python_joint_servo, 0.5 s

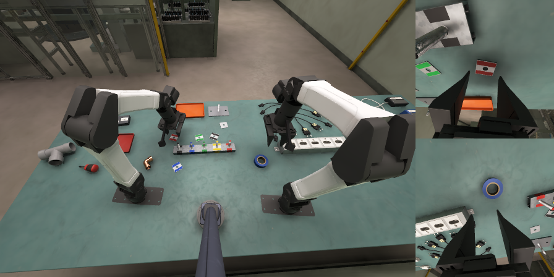R joints 11 -4 108 76 90 9, 266 -251 922, 0 1 -100, -5 100 1, 49. L joints 17 7 119 39 91 4, 358 211 828, 27 -6 -96, 21 98 0, 60. Camera -88 5 1435, 58 4 -81, 6 -100 0
right.servo_j([0.198, -0.069, 1.886, 1.320, 1.564, 0.151])
right.gripper.move(0.049)
left.servo_j([0.291, 0.116, 2.068, 0.675, 1.591, 0.073])
left.gripper.move(0.060)

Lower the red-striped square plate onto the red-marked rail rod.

left.servo_j([0.287, 0.145, 2.091, 0.651, 1.584, 0.083])
